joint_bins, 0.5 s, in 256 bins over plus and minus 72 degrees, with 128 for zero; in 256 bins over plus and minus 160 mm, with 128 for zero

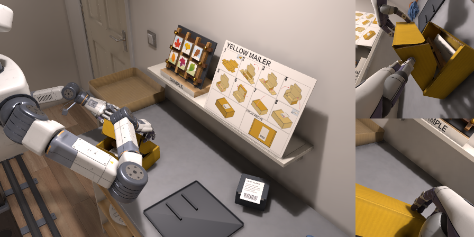R joints 47 47 -68 120 31 -67 65, 499 -114 986, 0 16 -99, 99 16 3, 53, tips 15 12 124, 21 78 125, 4 82 125, -12 48 112, -29 83 109. L joints 2 39 -23 119 49 -49 -46, 474 155 941, 46 -1 -89, -31 93 -18, 29, tips 55 -104 75, 27 -144 97, 4 -153 102, -18 -145 97, -40 -123 85. Torso joints 821. Base. Camera -53 -1118 1899, 49 65 -58, 79 -61 -1

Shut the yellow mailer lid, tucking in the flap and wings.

104 136 129 136 81 149 147 150 128 124 128 128 130 129 128 130 128 128 130 129 128 127 128 119 127 128 130 117 138 125 78 129 128 128 128 128 128 128 128 128 128 128 128 128 128 128 128 128 128 128
